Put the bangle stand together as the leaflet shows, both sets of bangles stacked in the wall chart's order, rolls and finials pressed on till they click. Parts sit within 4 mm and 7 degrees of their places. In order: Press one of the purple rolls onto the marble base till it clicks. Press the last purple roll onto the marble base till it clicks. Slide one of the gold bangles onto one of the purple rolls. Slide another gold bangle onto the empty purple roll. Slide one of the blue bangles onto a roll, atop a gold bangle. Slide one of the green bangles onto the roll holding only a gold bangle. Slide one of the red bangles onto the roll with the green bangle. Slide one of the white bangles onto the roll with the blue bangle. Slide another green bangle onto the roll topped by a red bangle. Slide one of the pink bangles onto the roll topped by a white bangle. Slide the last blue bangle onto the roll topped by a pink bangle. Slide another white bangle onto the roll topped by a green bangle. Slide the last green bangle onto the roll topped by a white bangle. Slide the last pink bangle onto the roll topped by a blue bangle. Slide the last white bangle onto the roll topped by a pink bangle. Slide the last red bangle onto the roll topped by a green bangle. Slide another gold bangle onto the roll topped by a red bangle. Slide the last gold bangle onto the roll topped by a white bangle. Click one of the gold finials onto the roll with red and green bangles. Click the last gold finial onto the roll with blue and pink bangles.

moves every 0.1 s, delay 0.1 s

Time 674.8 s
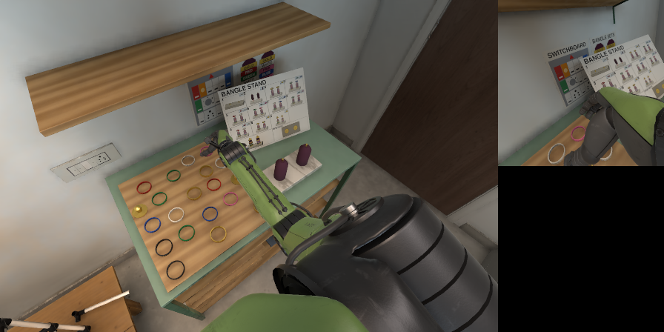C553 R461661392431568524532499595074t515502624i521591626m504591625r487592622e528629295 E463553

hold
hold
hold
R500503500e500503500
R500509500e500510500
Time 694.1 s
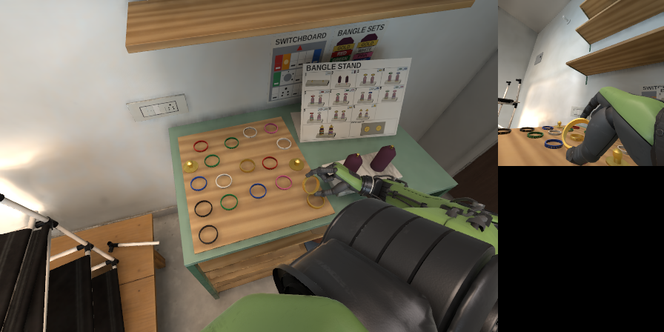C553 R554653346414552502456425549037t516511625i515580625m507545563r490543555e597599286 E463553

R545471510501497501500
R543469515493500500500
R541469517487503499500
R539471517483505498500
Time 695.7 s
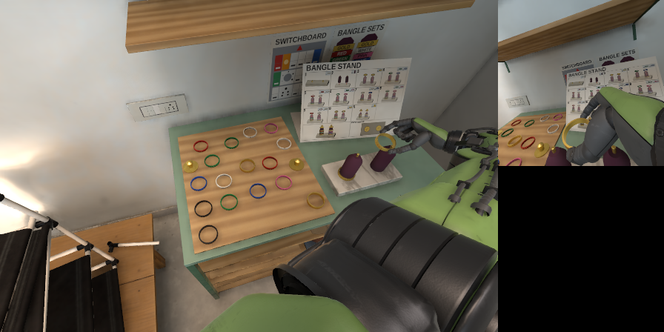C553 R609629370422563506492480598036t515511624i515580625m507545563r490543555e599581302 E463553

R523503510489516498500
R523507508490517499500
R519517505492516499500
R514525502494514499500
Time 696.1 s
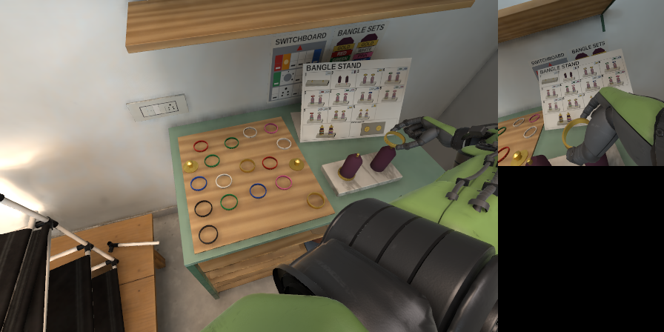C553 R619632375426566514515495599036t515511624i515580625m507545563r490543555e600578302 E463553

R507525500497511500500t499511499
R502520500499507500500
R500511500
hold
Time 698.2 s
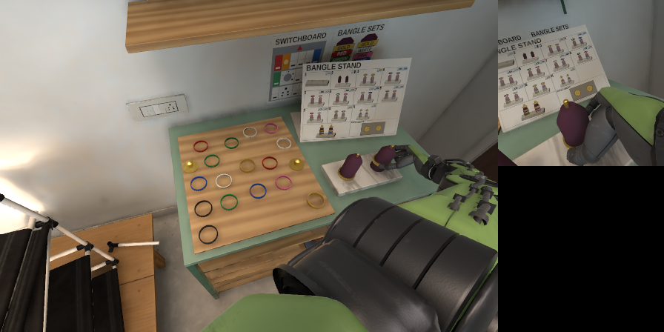C553 R621660375435567535547499589037t515511624i515580625m507545563r490543555e597592296 E463553

R499518499500507500500
R499513500500505500500t500508500i501492500
R499506500t500503500i500497500
R499503500t500499500i500501500
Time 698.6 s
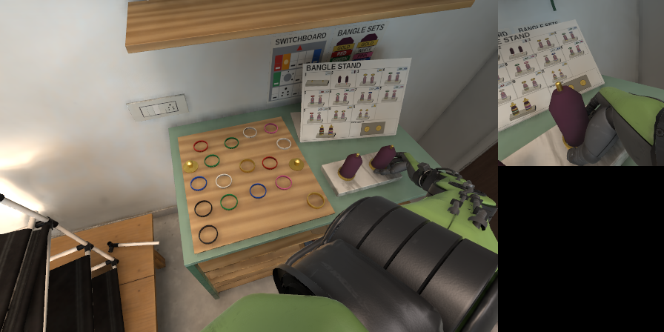C553 R621667375438567541554499584037t514510624i515580626m507545563r490543555e594597295 E463553

Rt501498500i500502500
Rt500497500i500503500
Rt500496500i500504500
Rt500491500i500509500m500499505r500498505
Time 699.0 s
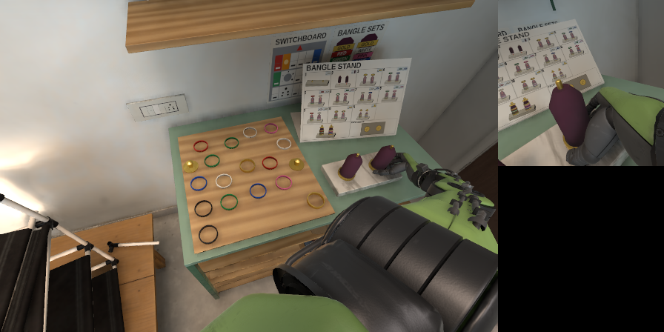C553 R621668375438567541554499584040t515509624i514583626m507545563r490543555e594597295 E463553

Rt500490500m500498507r500497506
Rt500491500m500499507r500498506
R501495500500499500500t500498500m500500506r500500505
R501486501500495500500t500502500m500500502r500500504
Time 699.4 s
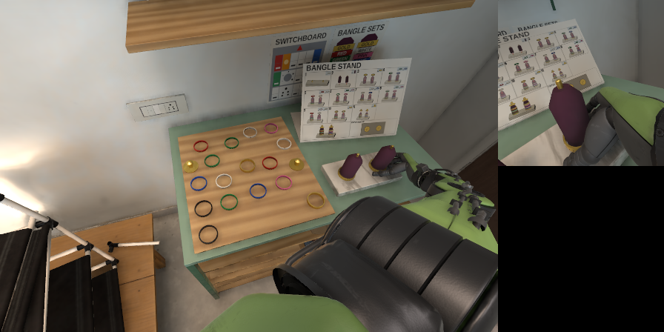C553 R621668375438567541554499584054t515498624i514592626m507543570r490540562e594597295 E463553

R500473502500490500500t500504500m500501503r500500503
R500460502500486500500t500503500
R500451502500484500500m499501503
R500446502500483500500
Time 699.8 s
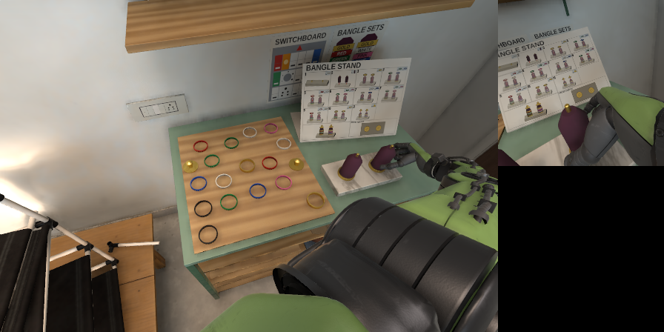C553 R621654376432567531540499592051t515502624i514592626m506544574r490540566e597591296 E463553

R497447501501483500500m500500501
R492453500502483500500m500500499
R486465498503483500500
R479478495505482500500
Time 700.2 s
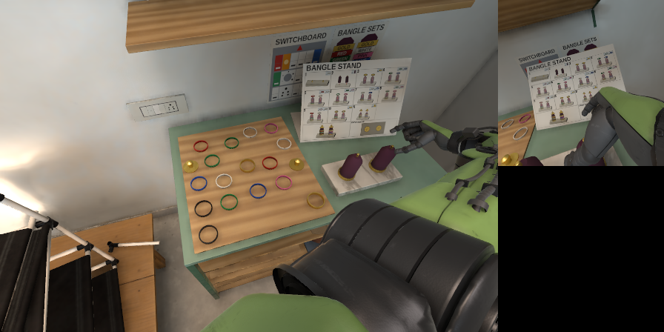C553 R619633376427567514516497599051t515502624i514592626m506544575r490540566e600579301 E463553

R474490493507482501500
R471496493507482502500
R470500492507483502500
R469503490508483502500
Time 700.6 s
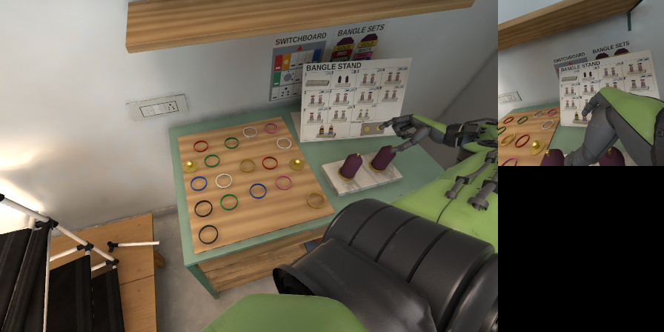C553 R608629372424565500490488599051t515502624i514592626m506544574r490540566e600577303 E463553

R468505489509483502500
R468506489509483501500
R467507487509483501500
R466509485509483502500
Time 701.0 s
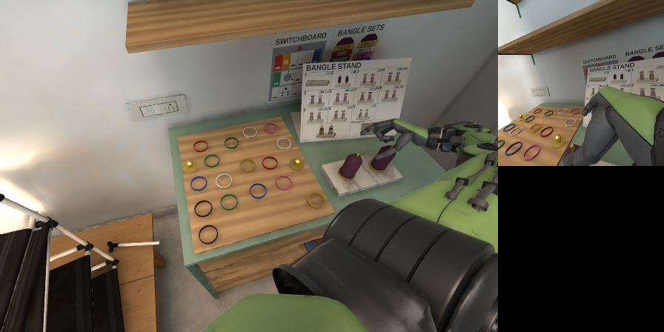C553 R594632367424565490466474590051t515502624i514592626m506544574r490540566e600578302 E463553

R465511483509484502500
R464513481510484502500
R463515478511484502500
R460517475511485501500
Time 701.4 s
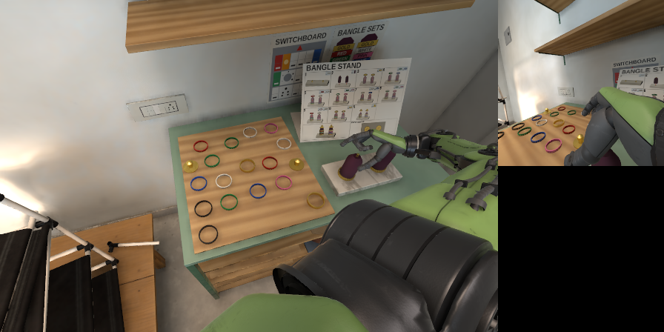C553 R579637359426565481446461575051t515502624i514592626m506544574r490540566e601579300 E463553

R458519474511487501500
R456520475512489500500
R454521479512493499500
R452522485511498499500
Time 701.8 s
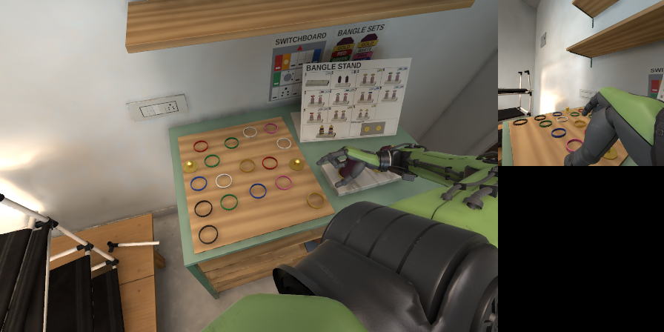C553 R560646348429568479434449555051t515502624i514592626m506544574r490540566e603580296 E463553

R451522492511503498500
R450521499511508497500
R449519505510512496500
R448516509509515495500
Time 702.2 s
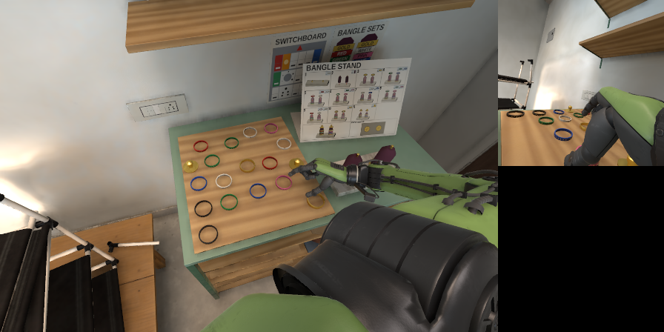C553 R539655346431572495436442551051t515502624i514592626m506544574r490540566e603585291 E463553

R450513510509516494500
R453509510508517493500
R455506509507518493500
R457503509506518493500
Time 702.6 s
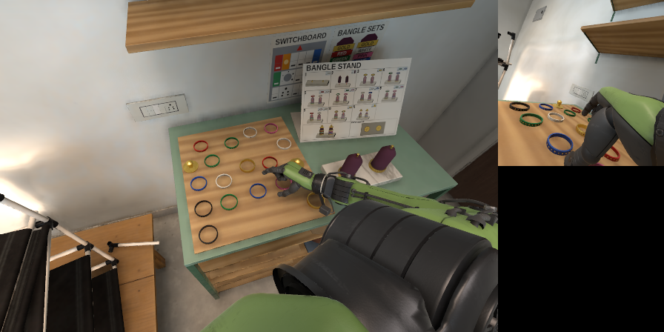C553 R518660351439577519443441557051t515502624i514592626m506544574r490540566e600597283 E463553

R459501508505518492500
R460499508503517491500
R458496508501517490500
R456494509498515489500
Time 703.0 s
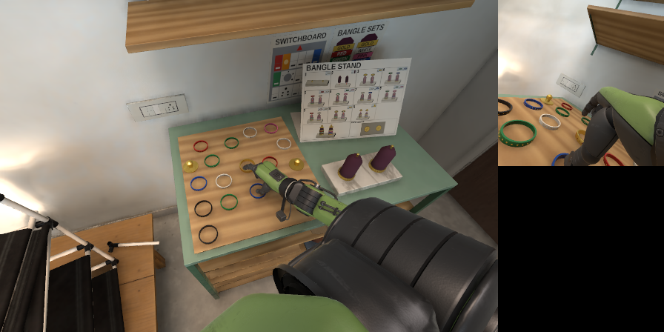C553 R501660355456582538452443567051t515502624i514592626m506544574r490540566e588614273 E463553

R454493509495512488500
R452492510491509487500
R452490510488505486500
R454490508486501487500
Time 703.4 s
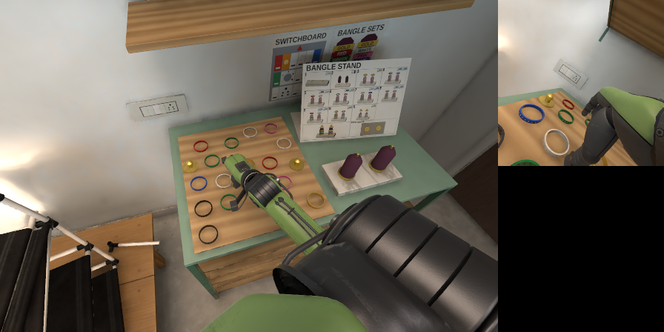C553 R482657359478591535456459579051t515502624i514592626m506544574r490540566e558632269 E463553

R457493506485498488500
R459495504484496490500
R461502502484495491500
R465513499486494493500
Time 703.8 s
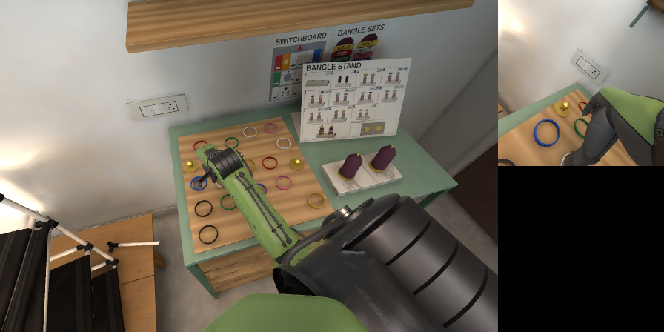C553 R464655361493599513448485584051t515502624i514592626m506544574r490540566e528634279 E463553

R475520498490496495500
R488521498495498498500
R496515499
R500507499500500500500
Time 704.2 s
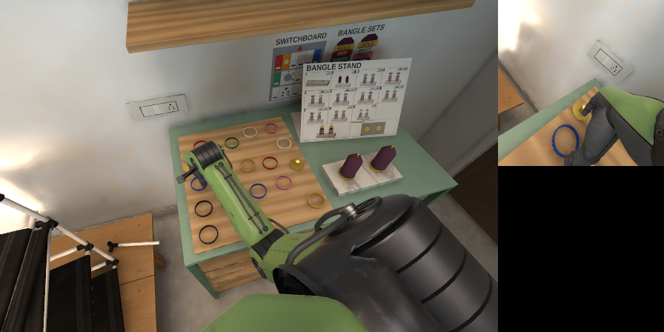C553 R455663359500600501443499582051t515502624i514592626m506544574r490540566e515631285 E463553

hold
hold
hold
Rt500499500i501502500m500499504r500500501
Rt500494500i503507500m500501520r500498513
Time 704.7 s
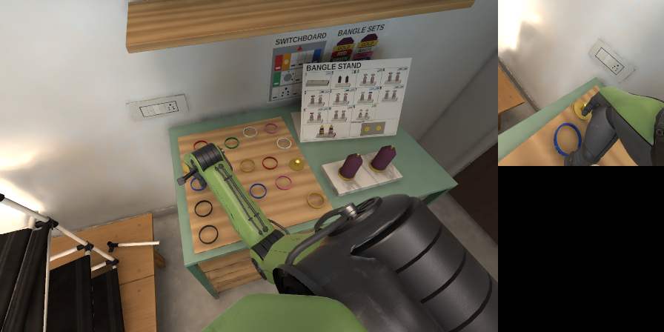C553 R455664359499600501443499582051t515502624i515592626m506544574r490540566e515631284 E463553

Rt500489499i505511499m498522541r498510539
Rt500488499i505511499m498555544r497547553
Rm499552527r496564538
R500500500m500536507r500546514
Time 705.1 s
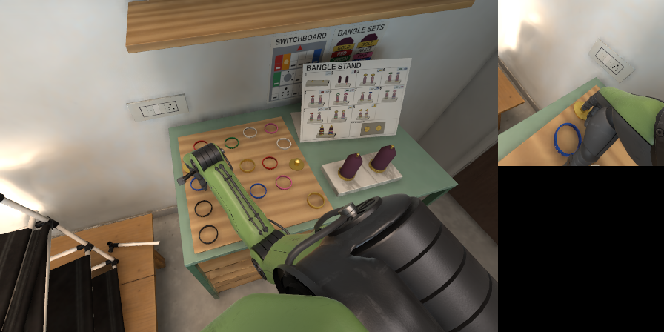C553 R455664359499600501443499582088t515489623i520605624m503581624r487567619e515631284 E463553

Rm500516500r501521499
Rm500508499r501510498
hold
Rt500506502i500498501m500499500r500499499
